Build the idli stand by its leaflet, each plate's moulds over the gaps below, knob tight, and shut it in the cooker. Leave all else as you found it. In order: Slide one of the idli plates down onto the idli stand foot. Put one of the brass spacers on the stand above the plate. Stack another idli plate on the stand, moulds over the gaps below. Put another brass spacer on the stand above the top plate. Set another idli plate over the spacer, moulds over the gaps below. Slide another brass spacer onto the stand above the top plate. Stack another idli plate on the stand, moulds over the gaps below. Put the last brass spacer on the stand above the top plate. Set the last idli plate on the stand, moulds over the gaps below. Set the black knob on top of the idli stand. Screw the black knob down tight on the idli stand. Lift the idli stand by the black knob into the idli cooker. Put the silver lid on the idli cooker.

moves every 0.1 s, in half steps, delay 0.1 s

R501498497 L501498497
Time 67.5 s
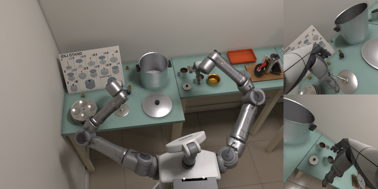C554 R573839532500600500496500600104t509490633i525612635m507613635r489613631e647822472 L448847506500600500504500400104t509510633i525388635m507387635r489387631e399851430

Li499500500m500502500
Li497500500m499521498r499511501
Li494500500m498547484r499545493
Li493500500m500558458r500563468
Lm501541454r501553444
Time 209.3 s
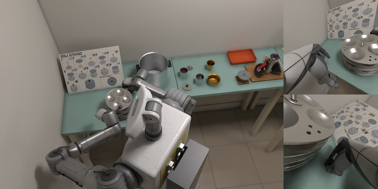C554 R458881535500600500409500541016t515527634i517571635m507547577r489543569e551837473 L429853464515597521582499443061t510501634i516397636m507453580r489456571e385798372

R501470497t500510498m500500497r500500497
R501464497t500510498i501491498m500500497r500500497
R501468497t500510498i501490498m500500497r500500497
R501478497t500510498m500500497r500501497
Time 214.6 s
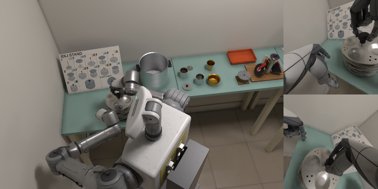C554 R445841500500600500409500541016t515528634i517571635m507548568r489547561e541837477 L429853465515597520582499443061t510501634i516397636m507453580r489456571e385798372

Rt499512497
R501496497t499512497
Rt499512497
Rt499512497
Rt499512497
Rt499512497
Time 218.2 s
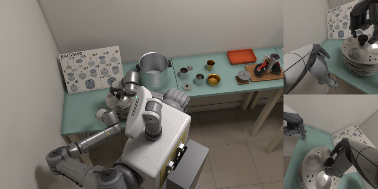C554 R444844500500600500409500541028t514520634i516582636m507546577r489545568e542838476 L429853464515597521582499443061t510501634i516397636m507453580r489456571e385798372

Rm500500502r500499502
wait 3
R501492497
R501486497
R501478497
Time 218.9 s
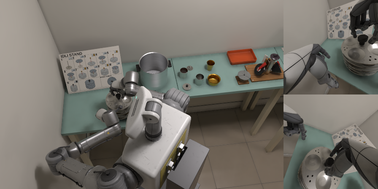C554 R444844500500600500409500541028t513520634i516582636m507547580r489543571e542838476 L429853464515597521582499443061t510501634i516397636m507453580r489456571e385798372

R500476496
R501478497
R501482497
hold
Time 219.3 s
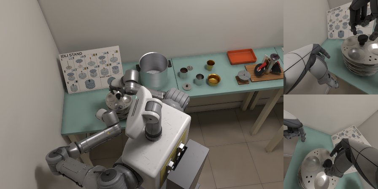C554 R444840500500600500409500541028t513520634i516582636m507547580r489543571e540837478 L429853464515597521582499443061t510501634i516397636m507453580r489456571e385798372

hold
hold
Rt500499500i500502500m500500501
Rt499493501i501509501m499501512
Rt497483502i505520502m498515537
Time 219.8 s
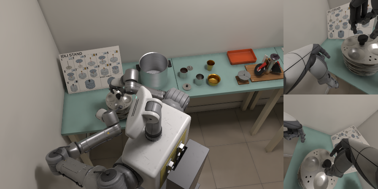C554 R444839500500600500409500541032t513518634i517585636m507546583r489543571e540837479 L429853464515597521582499443061t510501634i516397636m507453580r489456571e385798372

Rt496475500i506522501m499539550
Rt497478498i506517499m501561539
Ri505511497m502544518
Rm501528502
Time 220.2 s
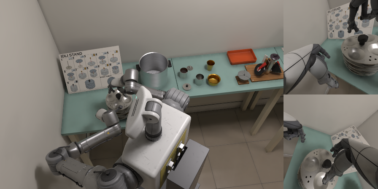C554 R444839500500600500409500541092t509493634i523607636m506595635r489543571e540837479 L429853464515597521582499443061t510501634i516397636m507453580r489456571e385798372

Rm500511499
hold
hold
R501492497 L501494497
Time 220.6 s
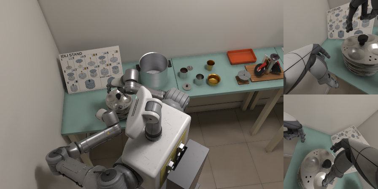C554 R444839500500600500409500541104t509490633i525613634m507612635r489543571e540837479 L429853464515597521582499443061t510501634i516397636m507453580r489456571e385798372

R501478497e492484497 L501480497e499482498
R501462497e492466497 L501462497e499464498
R500452496e495454498 L501452497503500501500e500452500
R502456495e498454501 L501456497e500456500
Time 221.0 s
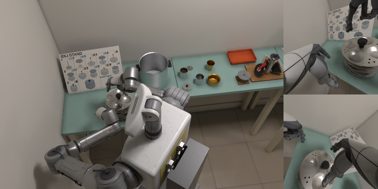C554 R444833500500600500409500541104t509490633i525613634m507612635r489543571e539831478 L429847465515597521582500443061t510501634i516397636m507453580r489456571e385792372

R501466497e498466501 L501468497e500466500
Re498482501 L501484497e500484500
hold
hold
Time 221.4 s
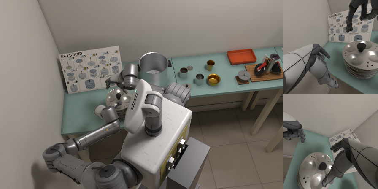C554 R444829500500600500409500541104t509490633i525613634m507612635r489543571e540827478 L429843465515597521582500443061t510501634i516397636m507453580r489456571e386788372

hold
hold
R502506495500504500500t501504501i500495501m500497500 L502502481500498500500
R503516496500508500500t501508501i500491501m500494500 L503506465500494500500
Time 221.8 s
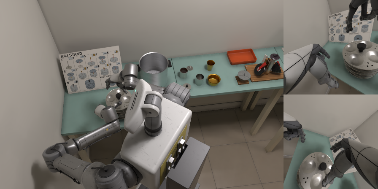C554 R444829500500600500409500541104t509490633i525613635m507612635r489543571e539827478 L429843464515597521582500443061t510501634i516397636m507453580r489456571e385788372

R504532498500516500500t502510500i500489500m500491500 L506514439500488500500
R504540498500520500500t502510500i500490500m500490500 L507520419500484500500e497530457
R505536497502518499500t502510500i500490500m500489500 L508526403500480500500e499536447
R503524496502512499500t502510500i500490500m500489500 L511526399500480500500e501540444
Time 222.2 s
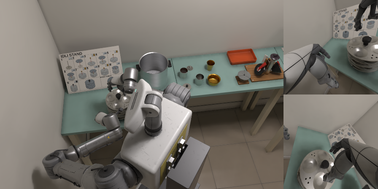C554 R445836500500600500414500552078t511504634i525597635m507600635r489543571e541830472 L431847449512596523588500452061t510501634i516397636m507453580r489456571e385795362

R501512497500506500500t502511500i500489500m500489500 L510526402500480500500e506542444
Rt502511500i500489500m500489500 L509526409498482501500e507538445
Rt502510500i500495500m500489500 L508520429498486501500e506528457
Rt500503500i500495500m500495500 L506512453498490501500e504518471
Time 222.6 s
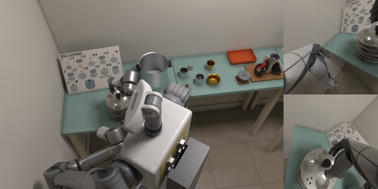C554 R445838500500600500416500554051t513517634i525585635m506585635r489543571e541831470 L432852432510596525593500463061t510501634i516397636m507453580r489456571e386802351

Rt500502500i500496500m500495500 L503506474500494500500e502508486
Rt500499500i500499500m501500500
Rt500505500i500498500m500497500r500500499
Rt500501500m500499500r500500501
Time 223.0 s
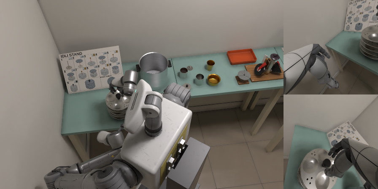C554 R445838500500600500416500554047t513519634i525582635m507582635r489543571e541831470 L432853429509596525594500466061t510501634i516397636m507453580r489456571e386804350

R501498497500498500500i500499500r500500501
R501498497500478500500t500500501
R501498497500452500500t500501500
R502498499500422500500t500501500
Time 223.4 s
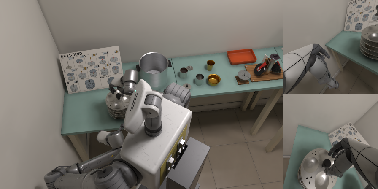C554 R445838500500600500411500545044t514520634i525581635m507581635r489543572e542830472 L432853428509596525594500466061t510501634i516397636m507453580r489456571e386804350

R502498499500400500500e540430585
R502496499501386502500
R502496499499384503500e498418592
R501496497496384502500r500500499
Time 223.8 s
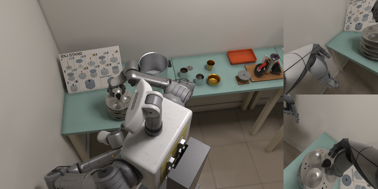C554 R445839500501600501405501467044t514521634i525581635m507581635r489543572e549813492 L433853429509597525594500466061t510501634i516397636m507453580r489456571e386804350

R498494496496384500500e440436572
R499494498498384501500
R499494498498384501500
R500496496498382501500e400446547
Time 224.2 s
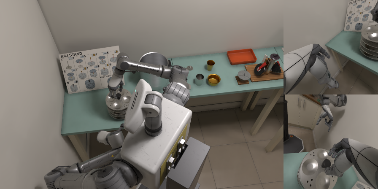C554 R445839500500600501449501414044t514521634i525581635m507581635r489543571e540804502 L432853429509597525594500466061t510501634i516397636m507453580r489456571e386804350

R500494496499386498500e404422554
R501494497499408498500e424414549
R502494499499434498500e442426537
R502496499500462500500e465454519
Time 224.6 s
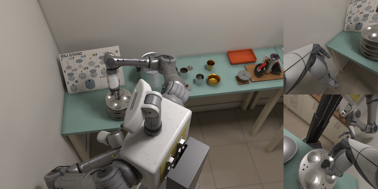C554 R445838500500600500522500403044t514521634i525581635m507581635r489543571e521786514 L432853429509597525594500466061t510501634i516397636m507453580r489456571e386804350

R502496499500484500500
R501496497e489488505
hold
R501498497
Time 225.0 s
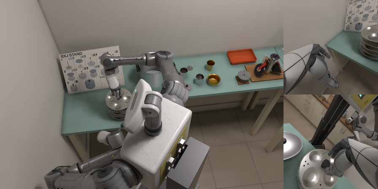C554 R445838500500600500529500404044t514521634i525581635m507581635r489543571e520783515 L433853429509597525594500466061t510501634i516397636m507453580r489456571e387804350

hold
hold
R501502497
R501506497
R501512497
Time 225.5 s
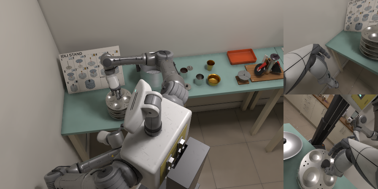C554 R445839500500600500529500404044t514521634i525581635m507581635r489543571e520783515 L432853429509597525594500466061t510501634i516397636m507453580r489456571e386804350

R502518499
R502520499
R500520500t500502500i500498500m500499500
R499514498t501505500i500495500m500495500
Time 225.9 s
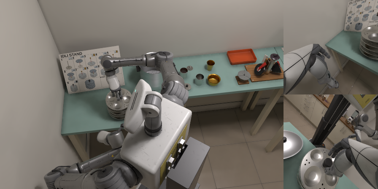C554 R445842501500600500529500404044t514521634i525581635m507581635r489543571e519785514 L432853429509597525594500466061t510501634i516397636m507453580r489456571e386804350

R501510497
Rt501505500i500495500m500495500
Rt501504500i500495500m500495500
Rt501504500i500495500
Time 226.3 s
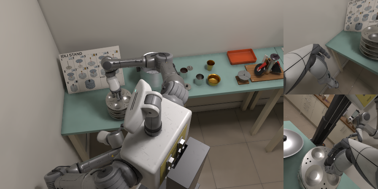C554 R445845501500600500529500404032t515526634i525575635m507575635r489543571e519786514 L432853429509597525594500466061t510501634i516397636m507453580r489456571e386804350

Rt500501500i500495500m500495500
Rt500499500i500495500m500501500
Rt501507498i500498499m500498499
Rt501514497i499496498m500495498r500500497
Rt501514497i499496498
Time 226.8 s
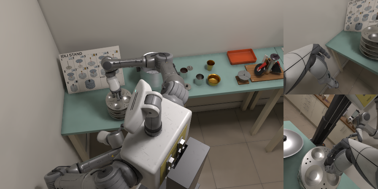C554 R445845501500600500529500404029t515527634i526571636m507573635r489543571e519786514 L432853429509597525594500466061t510501634i516397636m507453580r489456571e386804350

R501498497500502500500t501512497i499494498r500500497
R501498497500520500500t501512497m500494498r500500497
R500498496502544499500t501512497r500500497
R500498496502570499500t501512497r500500497
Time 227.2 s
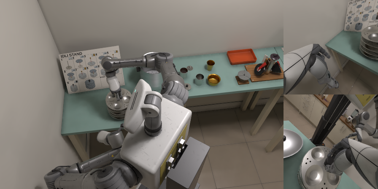C554 R445845501500600500520500402026t515529634i526572635m507572635r489543567e522786514 L432853429509597525594500466061t510501634i516397636m507453580r489456571e386804350

R501498497501590502500t501513497i499493499r500501497
R501498497499602503500t501513497r500501497
R501498497501604502500t501515496i499492498m499493497r500501497
R501498497501606502500t501516496m499492498r500501498
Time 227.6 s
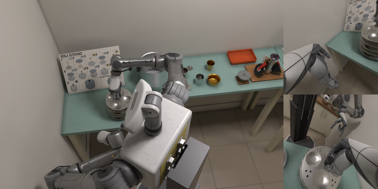C554 R445845501501600500458500409026t515529634i526571635m507572635r489544563e540787512 L433853429509597525594500466061t510501634i516397636m507453580r489456571e386804350

R499498498501604502500t501516496
R499498498501604502500t501516496r500502499e572530465
R499498498501604502500t501516496m500492497
R500500496501604502500t501516496e537586435
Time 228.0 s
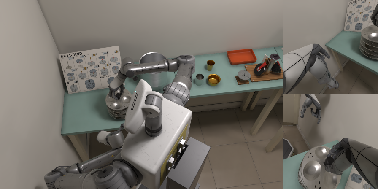C554 R445845501501600500412501452026t515529634i526571635m506572635r489546561e552789508 L432853429509596525594500466061t510501634i516397636m507453580r489456571e386804350

R498500496501604502500t501516496
R499498498503606501500t501516495i498492498
R500498500502606499500t501516495
R501500497502606499500t501516496
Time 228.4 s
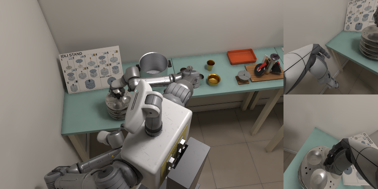C554 R445845501500600499403500524026t515529634i526571635m507572635r489547560e556808494 L432853429509597525594500466061t510501634i516397636m507453580r489456571e386804350

R500498496502604499500t501516496
R502498495503604496500t501516496
R502498495503602496500t501512497i499493498m500494498
R502498495501586497500t500504499i500498499m500498499
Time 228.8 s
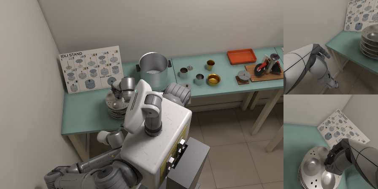C554 R445845501499600499452500588026t515530634i525571635m507572635r489547560e537830474 L432853429509597525594500466061t510501634i516397636m507453580r489456571e386804350

R499498494501562497500t500499500i500501500m500501500
R499498494500534496500
R499498494500510496500t500499500i500501500
R502500495501482497500m500500499
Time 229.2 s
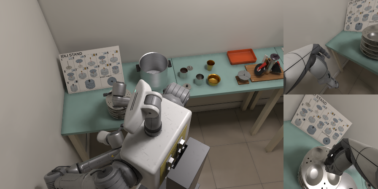C554 R445845501499600500488500599029t515528634i526573636m507574635r489547560e527833469 L432853429509597525594500466061t510501634i516397636m507453580r489456571e386804350

R503500496499456498500t500497500i500503500m500502500
R501498497500428500500t499494500i499507500m500506500r500499503e575466548
R501498497500408500500m500506500r500499506
R503498496500398500500i500503500r500499506
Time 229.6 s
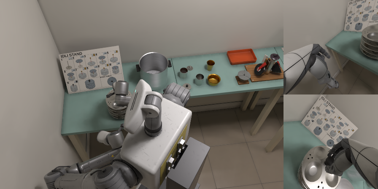C554 R445845501501600500453500588038t514524634i525579635m507579635r489546562e541827477 L432853429509596525594500466061t510501634i516397636m507453580r489456571e386804350

R503498496498394501500m500501500r500499506
R501498497498394501500m500499500r500498504
R501496497497394504500r500498504
R501496497496396502500
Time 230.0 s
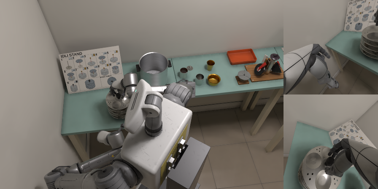C554 R445845501502600501406501534042t514522634i526580635m506580635r489544569e556809493 L433853429509597525594500466061t510501634i516397636m507453580r489456571e386804350

R502496499496396502500
R500496500498396501500
R500494500498396501500e453414563
R500494500498396501500
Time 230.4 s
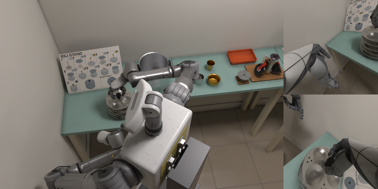C554 R445846501501600501407501462042t514522634i526580635m506580635r489543571e553787509 L432853429509597525594500466061t510501634i516397636m507453580r489456571e386804350

R501494497496396502500
R501494497497394499500
R500494496497394499500
R497496495497394499500
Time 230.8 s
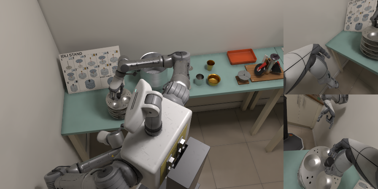C554 R445845501500600501456501410042t514522634i526580635m506580635r489543571e537783514 L432853429509597525594500466061t510501634i516397636m507453580r489456571e386804350

R498496496499398498500t500501500i500498500m500499500
R498496496501414497500t501505500i500495500m500495500
R501496497501436497500i500495500
R501496497501464497500t501504500i500495500m500495500
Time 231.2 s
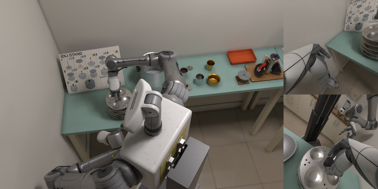C554 R445845501499600500519500402036t514524634i526577636m506577635r489543571e521784515 L432853429509597525594500466061t510501634i516397636m507453580r489456571e386804350

Rt500499500i500495500m500495500
Ri500495500m500495500
Ri500495500m500495500
R500498496500500500500i500495500m500495500
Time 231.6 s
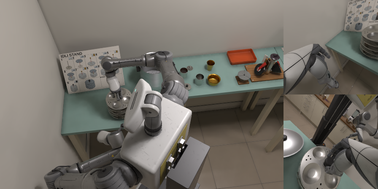C554 R445845501500600500529500404031t514524634i526571636m506571635r489543571e519784515 L433853429509597525594500466061t510501634i516397636m507453580r489456571e387804350

Ri500499500m500495500
R501498497500504500500m500495500
R499498498500520500500t501506499i499496499m500499499
R499498498500542500500t501512498i499493498m500497498r500501498
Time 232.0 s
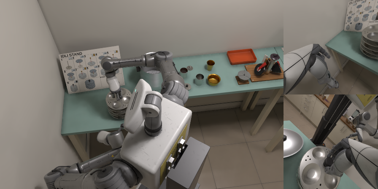C554 R445845501500600500527500404029t514523634i526569636m507567636r489543571e520784515 L432853429509597525594500466061t510501634i516397636m507453580r489456571e386804350

R500498500500570500500t501514498i499492498m500496498r500500497
R499498498500592500500t501512498i499492498m500495498r500500497
R500498500501604502500t501514497i498490497m500493497r500500497
R500498500501606502500t501515497i498489497m500492497r500500497
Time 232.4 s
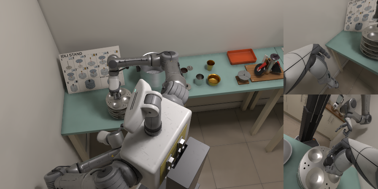C554 R444845501501600500476500403026t514526634i526569636m507568635r489544568e535784514 L432853429509597525594500466061t510501634i516397636m507453580r489456571e386804350

R502498499501606502500t501517496r500500497
R502498499501608502500t501517496r500500497
R502498499501606502500t501517496r500501497e576526469
R502498499501606502500t501517496r500501497
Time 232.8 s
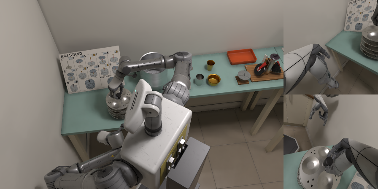C554 R444845502501600500416501446026t515526634i526569636m507567635r489544564e552786510 L432853429509596525594500466061t510501634i516397636m507453580r489456571e386804350

R504498498501606502500t501517496r500501497e541590438
R504498498501606502500t501517496r500501498
R503498496503606501500t501517496r500501499
R503498496503608501500t501517496r500502499
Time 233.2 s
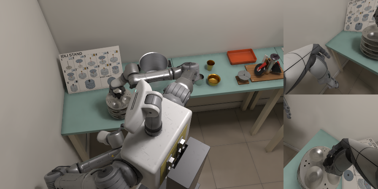C554 R445845502501600499401501516026t515526634i526569636m507567635r489545561e557805497 L432853429509597525594500466061t510501634i516397636m507453580r489456571e386804350

R503498496503608501500t501517496
R503498496502604499500t501513497i498492497m499494497
R502498495502586499500t500504499i499497499m500498499r500499500
R502498495504564498500t500499500i500501500m500501500r500499501
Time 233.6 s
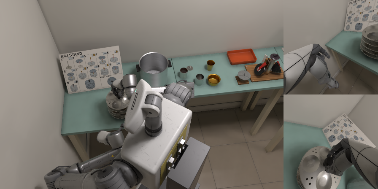C554 R445845503499600499437501578026t514526634i526569636m507567635r489547560e544823481 L432853429509597525594500466061t510501634i516397636m507453580r489456571e386804350

R502498495504536498500
R502498495501510497500i500501500m500501500
R500498496501482497500t500499500i500501500m500501500
R501498497500456500500t500497500i500503500m500503500
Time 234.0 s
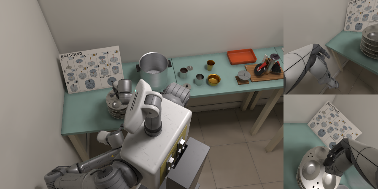C554 R445845502500600500453500589029t514524634i526571636m507570636r489546561e541826479 L432853429509597525594500466061t510501634i516397636m507453580r489456571e386804350

R501498497500428500500t499494500i500508500m500509500r500499503
R500498496500408500500i499509500m500512500r500499505
R500496496500396500500t500498500m500508500r500498507
R500496496498394501500t500501500m500502500r500499506
